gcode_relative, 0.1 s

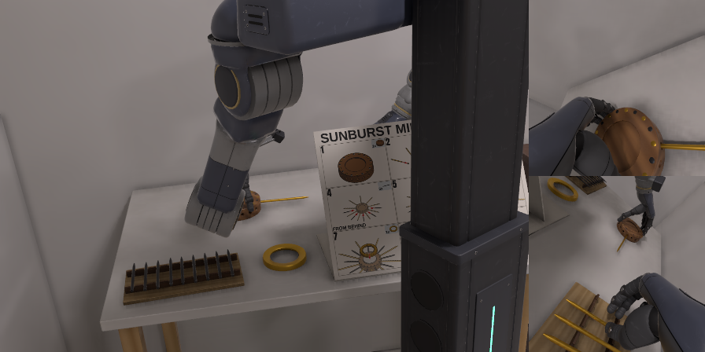R 428 -344 860, 0 0 -100, 46 89 0, 11, tips 15 34 125, 24 59 125, 6 59 125, -10 40 66, -21 39 59. L 574 12 830, 0 0 -100, -100 -2 0, 96, tips 15 20 119, 21 -111 122, 4 -111 123, -13 -105 122, -28 -103 103. Base. Camera -626 634 1479, 79 -47 -40, -54 -84 -9

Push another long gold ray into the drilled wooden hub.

T1 G91 G1 X0.0 Y0.0 Z0.0 A0.0 B0.0 C0.0 S10.4
T2 G91 G1 X-0.3 Y0.0 Z0.3
T2 M100 (thumb) 0.4 -1.9 0.4
T2 M100 (index) 0.0 1.6 0.9
T2 M100 (middle) 0.0 2.2 0.9
